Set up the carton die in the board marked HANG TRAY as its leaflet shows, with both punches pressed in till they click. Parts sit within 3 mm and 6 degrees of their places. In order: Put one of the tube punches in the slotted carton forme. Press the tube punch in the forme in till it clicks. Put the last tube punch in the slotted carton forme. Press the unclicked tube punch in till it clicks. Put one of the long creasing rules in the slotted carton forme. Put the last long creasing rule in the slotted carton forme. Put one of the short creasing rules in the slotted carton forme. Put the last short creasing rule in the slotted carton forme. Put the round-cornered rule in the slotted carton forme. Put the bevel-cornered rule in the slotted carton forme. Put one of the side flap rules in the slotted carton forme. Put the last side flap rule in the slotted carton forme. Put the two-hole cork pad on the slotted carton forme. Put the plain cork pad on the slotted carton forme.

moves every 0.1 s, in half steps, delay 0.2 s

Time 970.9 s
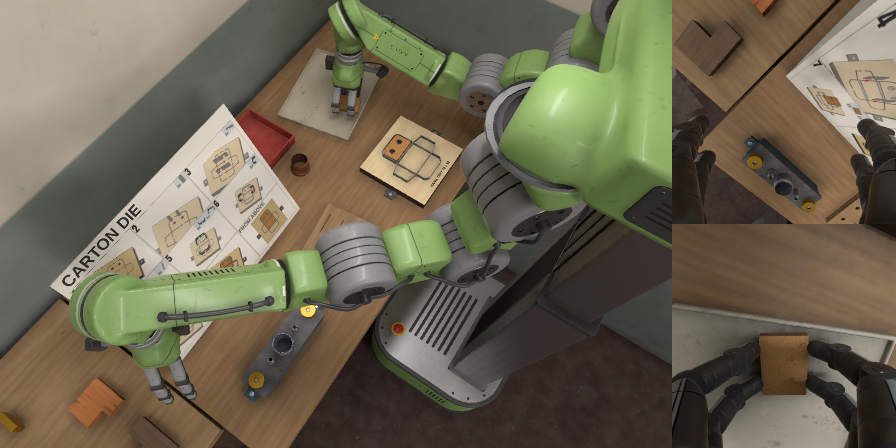C564 R505739450500600500478500403041t518472647i518529647m482528647r482472647e575692420 L432703291500600500482500598126t518574647i518426647m482426647r482574647e505657311

R506460499
R509452494500496500500
R525448476500486500500
R543452457500474498500
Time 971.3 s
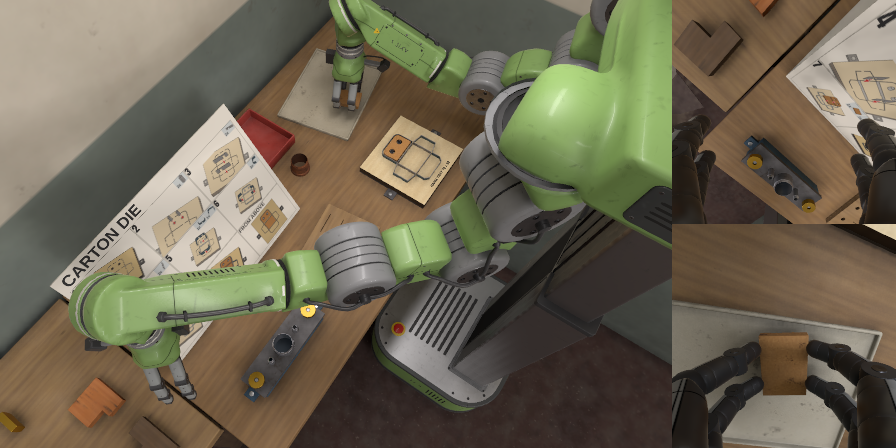C564 R505732450499600500478500402039t518472647i518528646m482528646r482472647e575690420 L432703291500600500482500598126t518574647i518426647m482426647r482574647e505657311

R556470441500458498500
R563488432498446500500
R563498432498442500500
R561500436498440498500
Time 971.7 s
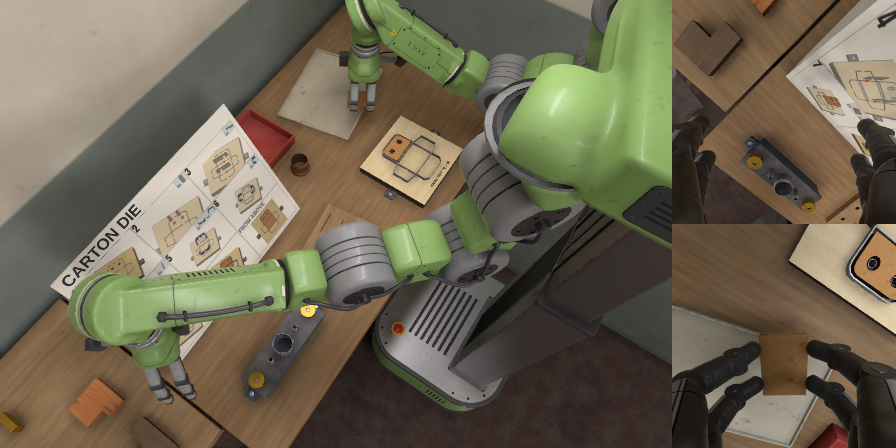C564 R514724439499600501502501400039t518472647i518528646m482528646r482472647e582687415 L432703291500600500482500598126t518574647i518426647m482426647r482574647e505657311

R558500440500440498500
R558502440500440500500
R561502436498440500500
R561502434498442498500
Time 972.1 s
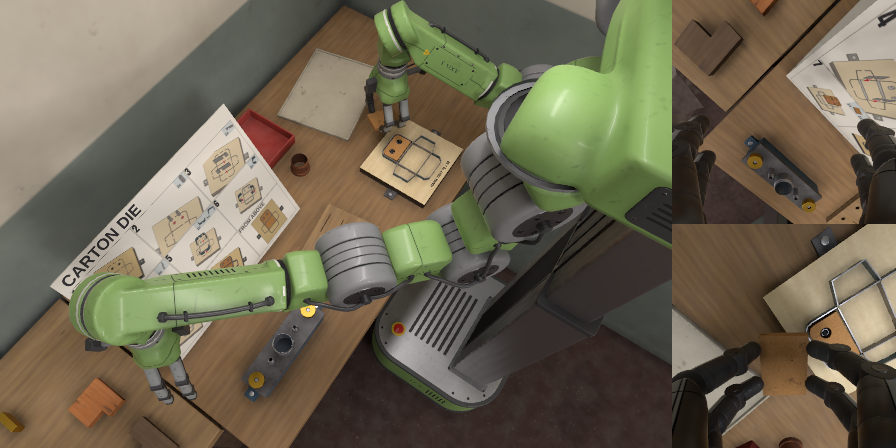C564 R527724425499600501545501411039t518473647i518528646m482528646r482472647e597687409 L433703291500600500482500598126t518574647i518426647m482426647r482574647e505657311

R561510436498450498500
R555520443498460500500
R540530461498474500500
R522532480498488500500
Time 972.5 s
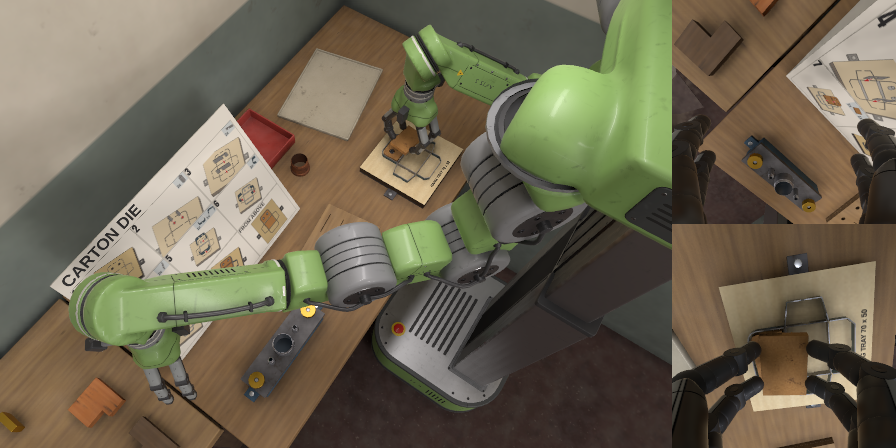C564 R540726411499600500577501436039t518473647i518528646m482528646r482472647e612686405 L433703291500600500482500598126t518574647i518426647m482426647r482574647e505657311

R509520494498496500500
R502506498
hold
hold
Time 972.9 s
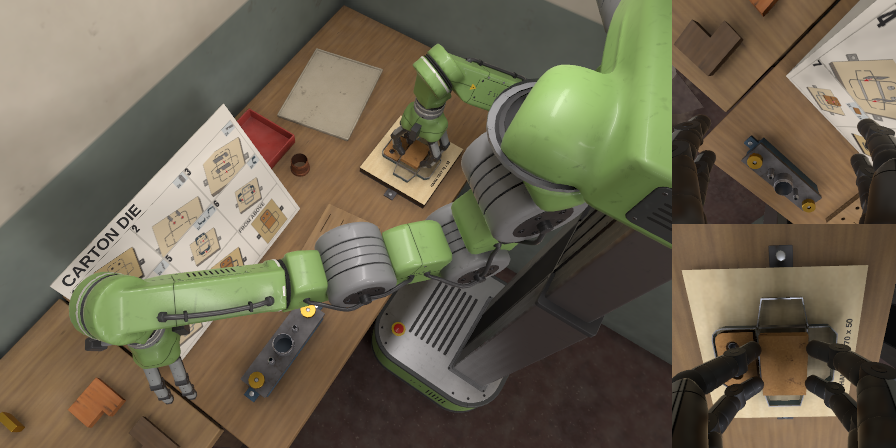C564 R544731407499600500582500443039t518473647i518528646m482528646r482472647e618689405 L432703291500600500482500598126t518574647i518426647m482426647r482574647e505657311

R504504501
R504508503500498502500
R502506502
R502504500
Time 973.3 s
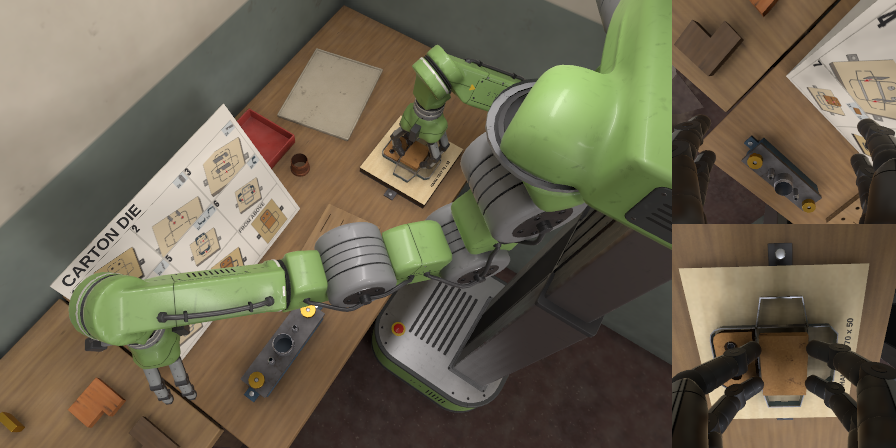C564 R544732407499600499582500443039t518473647i518528646m482528646r482472647e618689405 L433703291500600500482500598126t518574647i518426647m482426647r482574647e505657311

R502502500
hold
hold
hold
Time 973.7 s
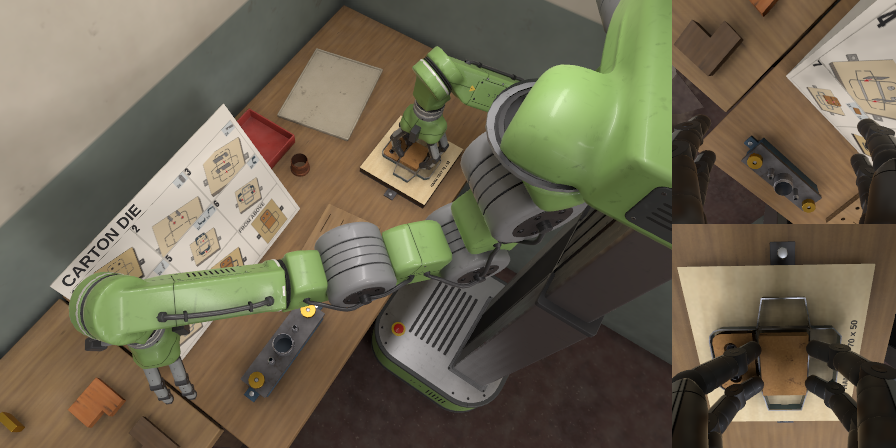C564 R543733407499600499583501444039t518473647i518528646m482528646r482472647e619690405 L432703291500600500482500598126t518574647i518426647m482426647r482574647e505657311

Rt500503499i500495499m500495499r500505499
Rt500499500i500499500m500499500r500501500
Ri500501500m500501500r500499500
Rt500499500i500502500m500502500r500499500
Rt500498500i500502500m500502500r500498500
Ri500502500m500502500
Ri500501500r500498500
Rt500499500
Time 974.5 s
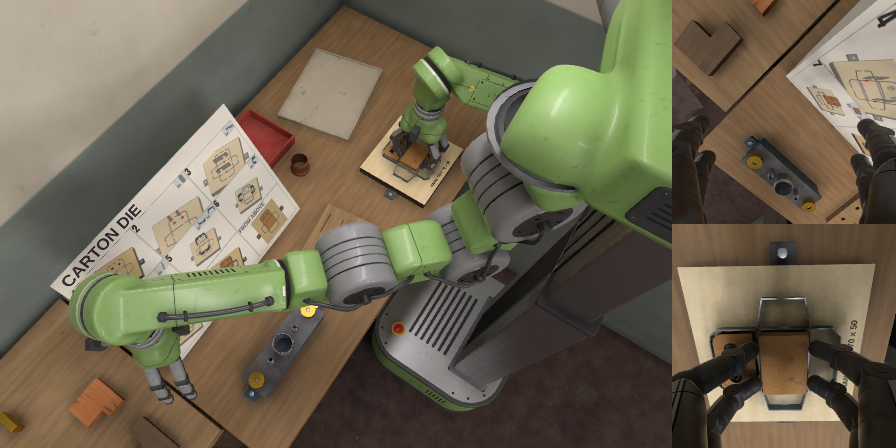C564 R543733407499600499583501444044t518470647i518530646m482530647r482470647e619690405 L432703291500600500482500598126t518574647i518426647m482426647r482574647e505657311

hold
hold
R504482501t500495500i500505500m500505500r500495500
R502464500t500489500i500511500m500511500r500489500
R502448500t500485500i500516500m500516500r500485500
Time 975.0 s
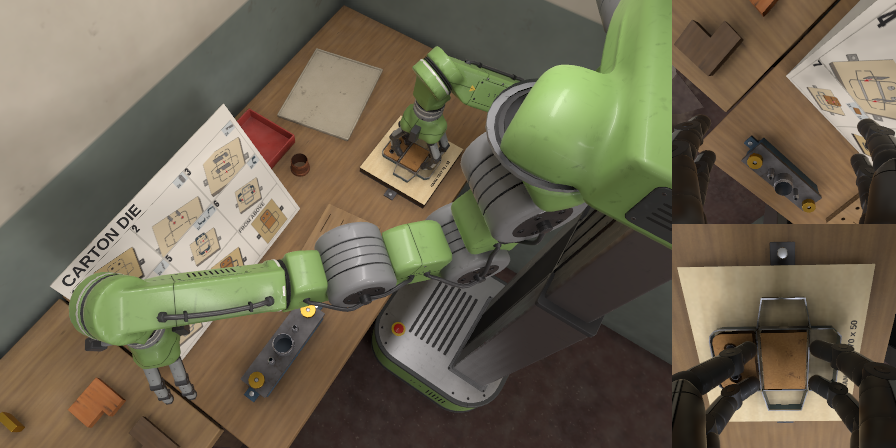C564 R543732407499600499583500444046t518469647i518531646m482531647r482468647e619690405 L432703291500600500482500598126t518574647i518426647m482426647r482574647e505657311

R504436501500500498500t500486500i500515500m500515500r500485499
R504434501t500491500
R502438500502500498500i500505500
R502450500r500498500
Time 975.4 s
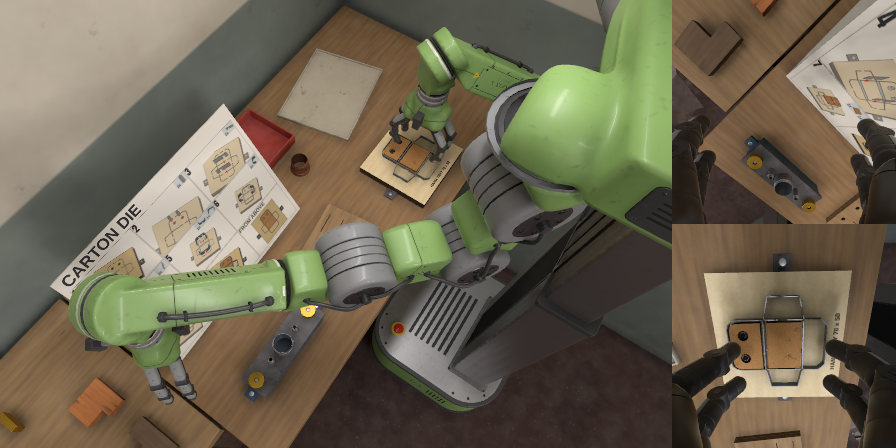C564 R544720407499600499583500444079t518452647i518547647m482547647r482453647e617684405 L432703291500600500482500598126t518574647i518426647m482426647r482574647e505657311

R502464500
R502480500
hold
hold
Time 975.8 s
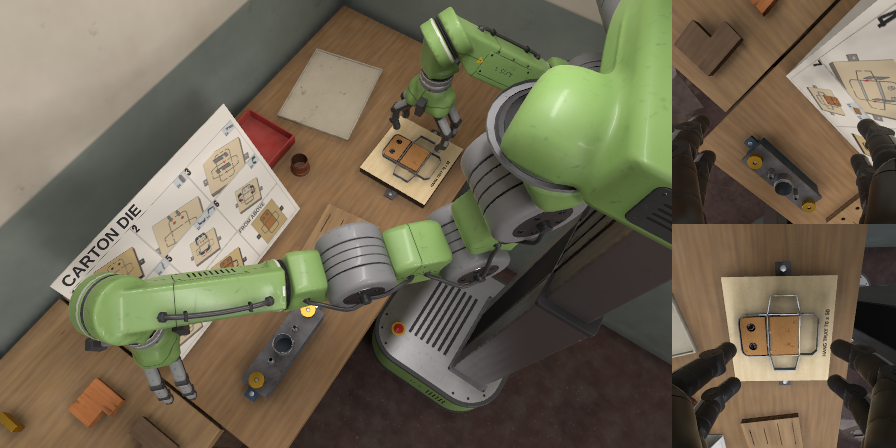C564 R543710407500600500583500444084t518450647i518550647m482550647r482449646e616676405 L432703291500600500482500598126t518574647i518426647m482426647r482574647e505657311

hold
hold
hold
hold
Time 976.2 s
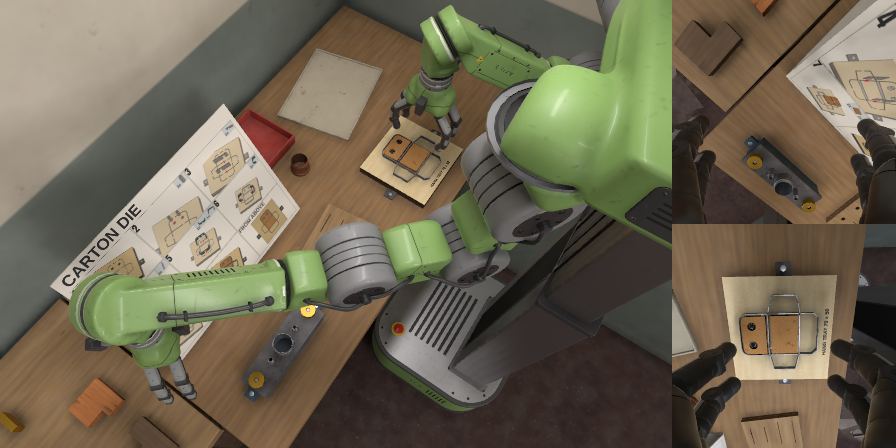C564 R543710407500600500583500444084t518450647i518550647m482550647r482449646e616675405 L432703291500600500482500598126t518574647i518426647m482426647r482574647e505657311

hold
hold
hold
hold
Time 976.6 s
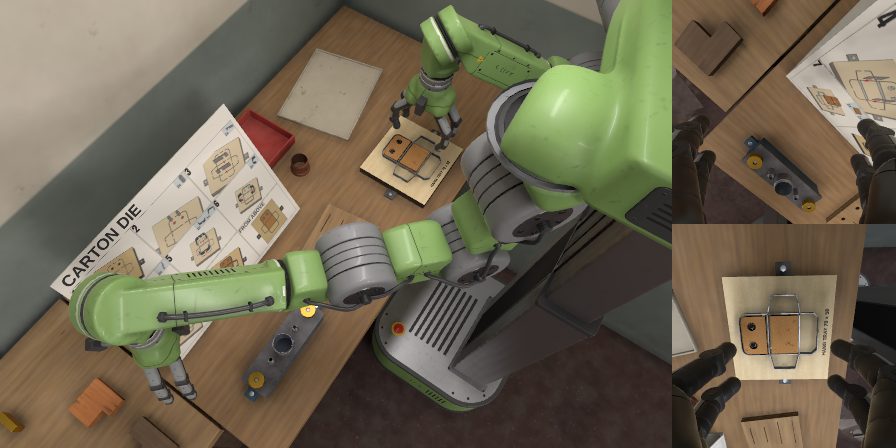C564 R543710407500600500583500444084t518450647i518550647m482550647r482449646e616675405 L432703291500600500482500598126t518574647i518426647m482426647r482574647e505657311

done
